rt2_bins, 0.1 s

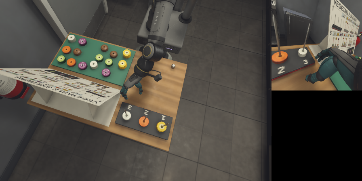R 579 14 72, 32 23 -92, 60 -80 1, 58, tips 13 4 105, 18 75 105, 3 74 106. Base. Camera 771 81 690, -33 -10 -94, -32 95 1

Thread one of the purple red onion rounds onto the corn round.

0 112 123 130 128 127 113 71 128 128 128 128 128 128 128 128 128 128 128 128
